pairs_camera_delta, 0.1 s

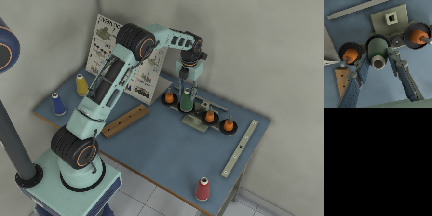R 110 -65 1599, 1 65 76, 83 42 -37, 42. Base. Camera 2083, -1 -66 -75

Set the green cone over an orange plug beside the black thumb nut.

position x=+0 y=+1 z=+0 rotation rx=-0.2 ry=-0.2 rz=+0.1 grip=-5 | base forward=+0 left=+0 turn_left=+0.0
